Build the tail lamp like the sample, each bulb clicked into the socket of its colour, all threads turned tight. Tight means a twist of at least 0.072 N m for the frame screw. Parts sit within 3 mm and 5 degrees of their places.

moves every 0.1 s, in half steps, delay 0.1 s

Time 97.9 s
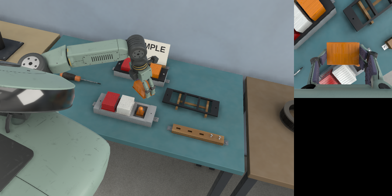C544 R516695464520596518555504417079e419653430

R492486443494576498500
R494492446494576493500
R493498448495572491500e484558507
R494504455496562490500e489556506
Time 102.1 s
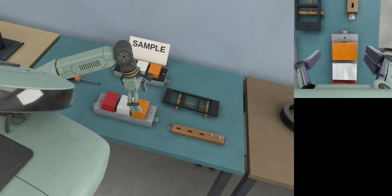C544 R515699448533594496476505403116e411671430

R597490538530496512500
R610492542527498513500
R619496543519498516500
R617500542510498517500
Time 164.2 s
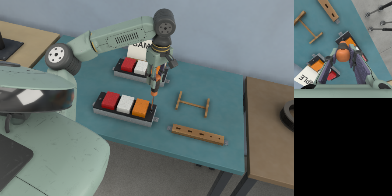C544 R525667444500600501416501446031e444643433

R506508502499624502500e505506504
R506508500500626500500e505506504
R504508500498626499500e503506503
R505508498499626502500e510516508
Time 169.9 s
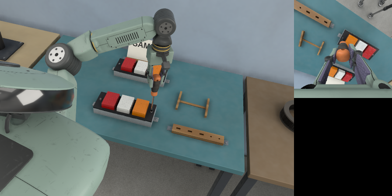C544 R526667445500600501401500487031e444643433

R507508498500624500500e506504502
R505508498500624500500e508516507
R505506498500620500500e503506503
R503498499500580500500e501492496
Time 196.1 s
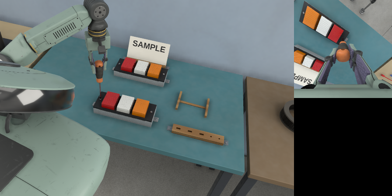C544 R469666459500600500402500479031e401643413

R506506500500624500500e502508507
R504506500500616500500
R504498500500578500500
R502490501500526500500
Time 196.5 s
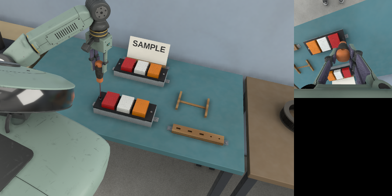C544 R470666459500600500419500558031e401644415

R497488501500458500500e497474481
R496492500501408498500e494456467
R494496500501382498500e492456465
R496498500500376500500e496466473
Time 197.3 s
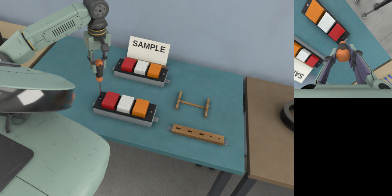C544 R469665459500600500418500442031e401637410

R500500496500374500500e497500497
R500500496500376500500e499500497
R500498494500376500500e499498497
R500498494500374500500e498500499
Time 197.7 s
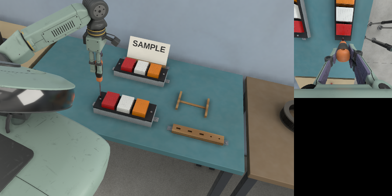C544 R469665458500600500492500400031e400637409

R502500494500376500500e500500500
R503500497500376500500e500500500
R505500498500374500500e501500503
R505498498500376500500e503498503
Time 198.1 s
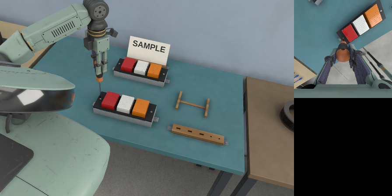C544 R469665457500600500572500431031e400637409

R505500498500378500500e504500501
R506500500500378500500e503502503
R506500500500376500500e503506508
R506500502500374500500e504494500
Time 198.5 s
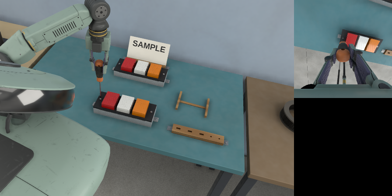C544 R470665457500600500599500510031e401637410

R503500503500376500500e504496500
R503498503500382500500e504498501
R501500503500424500500
R499500502500470500500
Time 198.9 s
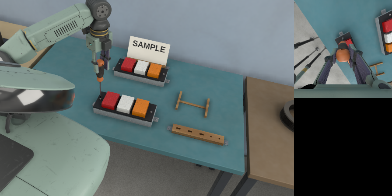C544 R471665457500600500559500580031e401637410

hold
hold
R501504498
R501508498
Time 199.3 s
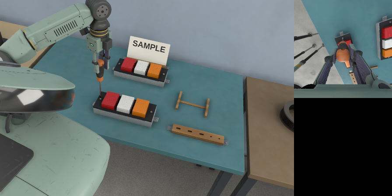C544 R471665457500600500554500584031e401636410

R501512498
R500512500500508500500
R499508497500548500500
R497506497500594500500
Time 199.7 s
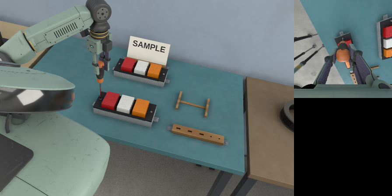C544 R471666457500600500559500581031e401637410

R496506499498618499500e495532517
R496506499498624499500e496514505
R496506499500626500500e495512502
R496508499500626500500e494508500
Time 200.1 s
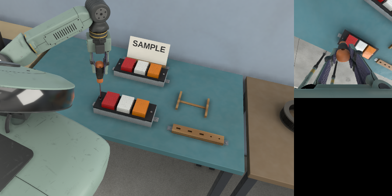C544 R470667456500600500599500513031e400642413

R495508502498626499500e494504498
R495508502498628499500e494506498
R495508502500628500500e496504499
R497508503500626500500e497500497
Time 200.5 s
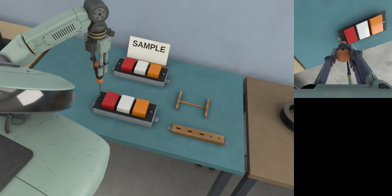C544 R469667456500600501573500432031e400642412

R498508506498624499500e499506504
R500508506498624499500e500506504
R500508506498626499500e501502503
R500508506500626500500e501504503
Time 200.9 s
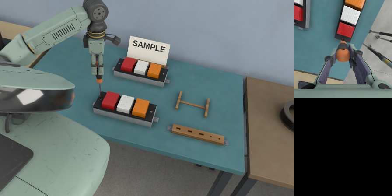C544 R469667457500600500496500400031e399643412

R502508505500626500500e500500500
R504508506498626499500e502506505
R505508504498626499500e502506505
R505508504498628499500e501502503
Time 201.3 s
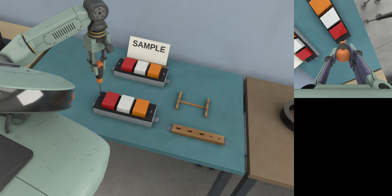C544 R469667458500600500420500440031e400642413

R506508502500624500500e502504505
R506508502500626500500e502504505
R506508500500626500500e503518514
R504506500498616499500e503520514
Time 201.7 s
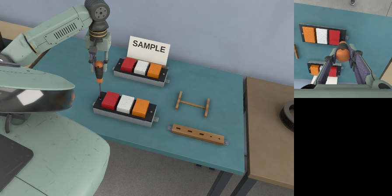C544 R470667459500600500403500523031e401643414

R504498500498578499500e503504503
R502490501498526499500e504482491
R498488499500458500500e500464478
R496492500500408500500e496462473
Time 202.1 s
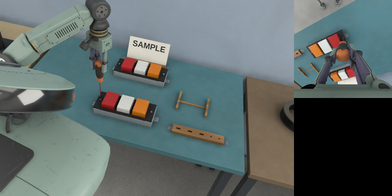C544 R471666459500600499419500559031e402643414

R494498500500382500500e494470476
R496500500500378500500e496490488
R496500499502374501500e496502499
R496500499500376500500e496502499
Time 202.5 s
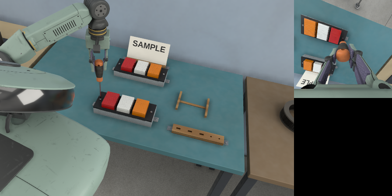C544 R470665459500600500402500482031e401637410

R495500496500378500500e495498496
R495500496500378500500e497500497
R498500495500374500500e497500497
R500498494500376500500e499500497
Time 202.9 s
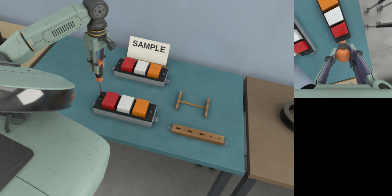C544 R469665458500600500451500413031e400637409

R502498494500376500500e500502500
R502500494500374500500e500500500
R501500496500374500500e500500500
R502500494500376500500e500500500
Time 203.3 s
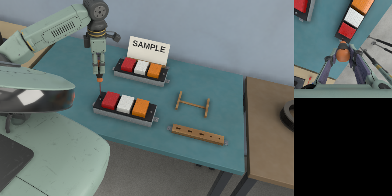C544 R469665457500600500535500406031e400638409

R504500495500376500500e501502503
R505500498500374500500e503498503
R506500500500376500500e504498501
R506500500500376500500e505500504
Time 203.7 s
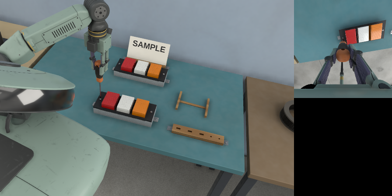C544 R470665456500600500594500467031e400637409

R506500502500374500500e504496500
R504498501500376500500e504496501
R503498503500376500500e504496501
R503500503500382500500e503506508
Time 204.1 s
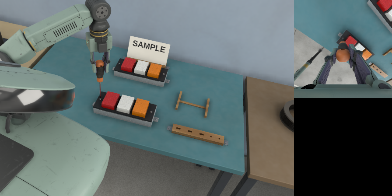C544 R471665457500600500585500552031e401637409

R503500503500426500500
R502500501500468500500e500506504
hold
hold
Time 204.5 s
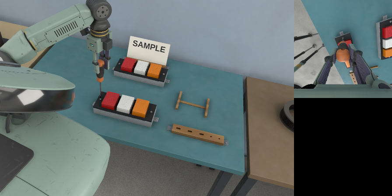C544 R471665457500600500555500584031e402637410

R500504500
R500506500
R498510499
R498512499500508500500
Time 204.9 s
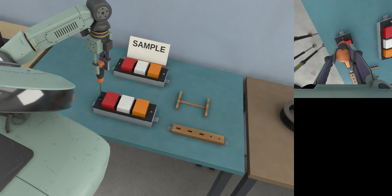C544 R471666457500600500555500584031e401638411

R499510497500548500500
R499508497498594499500
R496508499498620499500e497526514
R494508498498626499500e494506498
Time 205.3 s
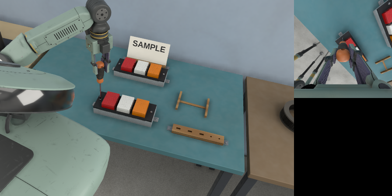C544 R471667457500600500585500553031e401642413

R494508498498624499500e492500493
R496508500500624500500e496508500
R495508502497624501500e496506500
R495508502498626499500e496506500
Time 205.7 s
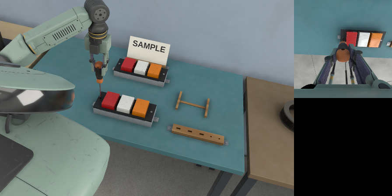C544 R470667456500600501595500470031e400642412

R497508503500626500500e496506500
R496508505500628500500e498502499
R498508506498626499500e499498497
R498508506498624499500e499504502
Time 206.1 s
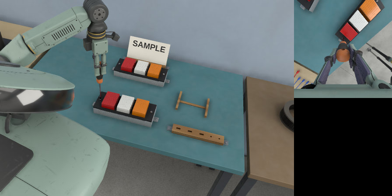C544 R469667457500600501537501407031e399643412

R500508506500624500500e499504502
R500508506500626500500e500506504
R502508505500626500500e502504505
R504508506500624500500e502504505
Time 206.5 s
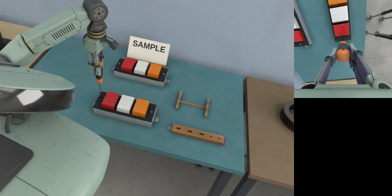C544 R469667458500600501453501412031e399643412

R504508506500626500500e504506506
R505508504498626499500e503502503
R506508502500628500500e503502503
R506508500500628500500e502508507
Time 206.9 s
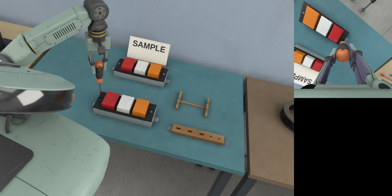C544 R469667459500600500402500479031e400643413

R506508500500628500500e503512510
R506508500498618499500e503508508
R504500501498578499500e503502503
R502492501498524499500
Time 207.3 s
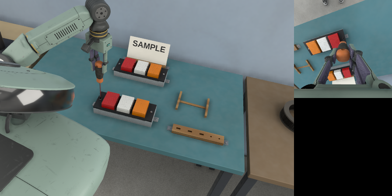C544 R470667459500600500419500558031e401644414

R497490501500458500500
R496492499500408500500
R494496500500382500500e496464473
R494500500500376500500e497478481
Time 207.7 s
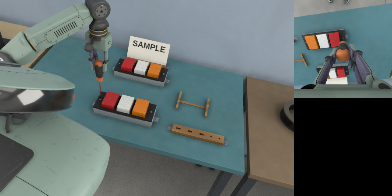C544 R470665459500600500403500526031e401640412

R494500500500374500500e496490490
R496500499500378500500e495500496
R497500497500374500500e496504500
R498500495500374500500e496504499
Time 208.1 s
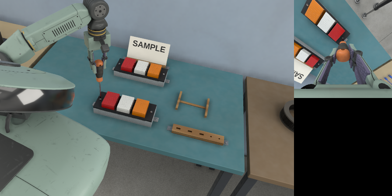C544 R469665459500600500418500442031e400637409

R498500495500374500500e497500497
R500498496500378500500e498502499
R500498494500376500500e499504502
R502500494500376500500e499502502
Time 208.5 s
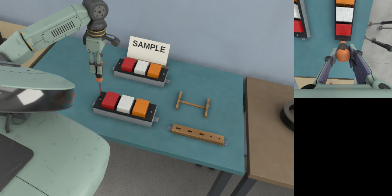C544 R469665458500600500493500400031e400637409

R502500494500376500500e500500500
R503500497500376500500e501502503
R503500497500376500500e503496499
R505500498500376500500e503494499
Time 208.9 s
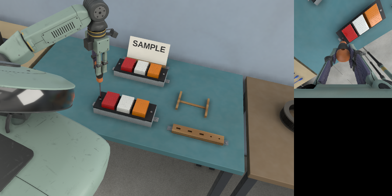C544 R469666457500600500571500430031e400638409

R505500498500374500500e504498501
R506500500500376500500e503500503
R506500502500376500500e504498501
R506498502500378500500e505500504
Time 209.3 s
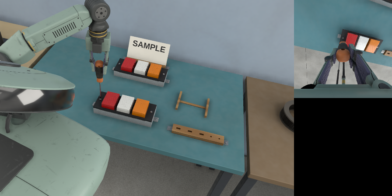C544 R470666457500600500599500511031e400637409

R504498501500376500500e504498501
R503500503500386500500e502498501
R501500503500424500500
R501500503500468500500
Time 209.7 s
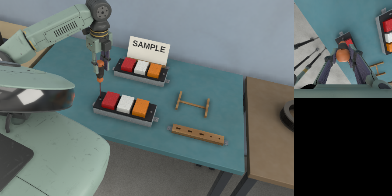C544 R471666457500600500560500580031e401637410

hold
hold
R498504499500500500500
R498506499
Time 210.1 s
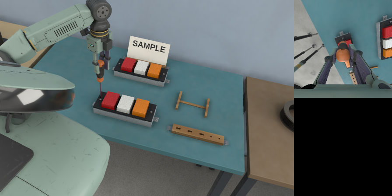C544 R471666457500600500555500584031e401636409

R500510500
R500512500500508500500
R499510497500548500500e495532517
R497508497500594500500e495548528
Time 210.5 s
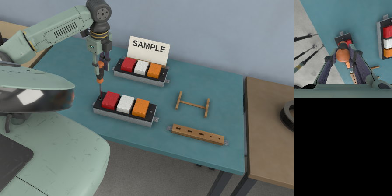C544 R471667457500600500558500581031e401637410

R496508499498620499500e495532517
R496508499498624499500e495518507
R494508498500624500500e495512502
R496508499500624500500e494504498
